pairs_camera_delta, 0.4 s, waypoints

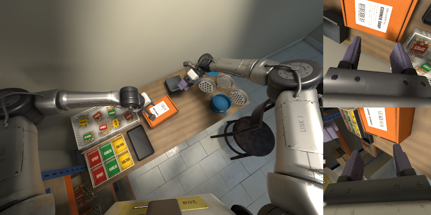R 128 -122 664, -62 62 47, 56 -7 83, 56. L -77 -7 618, 30 19 93, -81 57 15, 57. Base. Head -5 69. Camera 795, 0 -37 -93

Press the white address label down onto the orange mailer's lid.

done
